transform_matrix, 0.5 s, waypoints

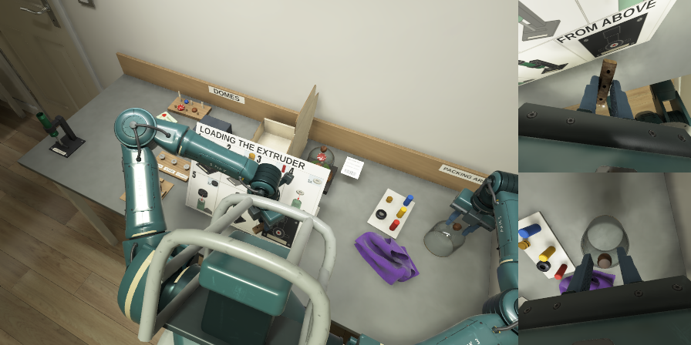R 578 -395 120, -1 2 -100, -31 -95 -2, 38. L 329 104 144, 0 -1 -100, -52 -85 0, 19. Base. Camera -53 -63 939, 54 26 -80, 44 -90 0
right matrix: 0.952 -0.305 -0.008 0.578 -0.305 -0.952 0.020 -0.395 -0.013 -0.017 -1.000 0.120; gripper: 0.038
left matrix: 0.853 -0.522 0.004 0.329 -0.522 -0.853 -0.005 0.104 0.006 0.002 -1.000 0.144; gripper: 0.019
base: 0.000 0.000 0.000

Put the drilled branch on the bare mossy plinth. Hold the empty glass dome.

right matrix: 0.950 -0.311 -0.003 0.578 -0.311 -0.950 0.020 -0.395 -0.009 -0.018 -1.000 0.117
left matrix: 0.821 -0.571 0.005 0.334 -0.571 -0.821 -0.004 0.146 0.006 0.001 -1.000 0.146; gripper: 0.000
